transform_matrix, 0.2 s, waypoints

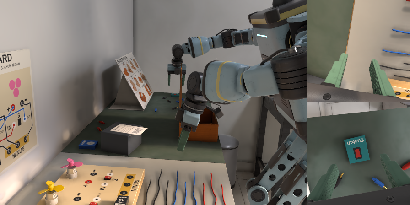R 502 -593 866, 2 -21 -98, -99 -14 1, 74. L 439 321 853, 26 -1 -96, 1 100 -1, 40. Base. Camera 424 1204 1232, 12 -96 -26, -99 -12 1
right matrix: 0.135 -0.991 0.021 0.502 -0.969 -0.136 -0.207 -0.593 0.207 0.008 -0.978 0.866; gripper: 0.074
left matrix: -0.965 0.007 0.262 0.439 0.005 1.000 -0.008 0.321 -0.262 -0.006 -0.965 0.853; gripper: 0.040
base: 0.000 0.000 0.000

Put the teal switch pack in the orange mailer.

right matrix: 0.133 -0.991 0.029 0.506 -0.969 -0.136 -0.206 -0.606 0.209 -0.001 -0.978 0.810; gripper: 0.063
left matrix: -0.965 0.008 0.263 0.439 0.007 1.000 -0.007 0.321 -0.263 -0.005 -0.965 0.853
